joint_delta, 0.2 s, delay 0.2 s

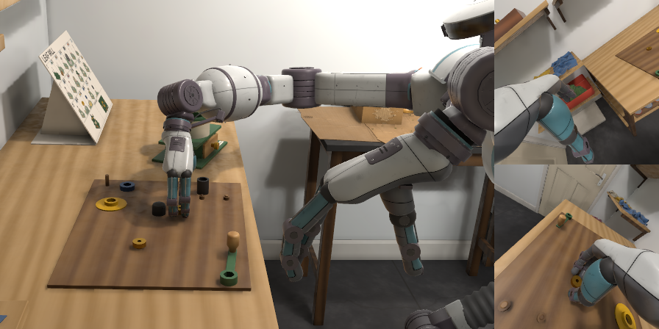R joints 113 41 -75 89 104 -67 -42, 789 -86 28, 0 0 -100, 8 100 0, 31, tips 21 32 153, 34 84 155, 9 84 154. L joints 37 75 43 112 81 -100 12, 546 602 289, 0 0 -100, -100 0 0, 119, tips 21 13 152, 30 -130 154, 6 -130 154. Torso joints 285. Base. Camera 714 1248 665, -5 -93 -37, -100 4 5

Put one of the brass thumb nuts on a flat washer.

R500500499500499500500487t500506500i500491500m500493500 L500500499500500501500500 B500500500
